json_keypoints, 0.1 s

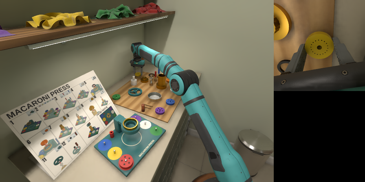R 863 -600 42, 0 0 -100, 99 11 0, 54. Camera 337 404 559, 41 -75 -52, -89 -46 -4
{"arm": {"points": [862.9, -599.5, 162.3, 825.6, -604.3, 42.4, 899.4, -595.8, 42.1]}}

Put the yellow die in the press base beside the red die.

{"arm": {"points": [863.0, -599.6, 168.6, 830.2, -603.7, 48.8, 894.7, -596.3, 48.5]}}
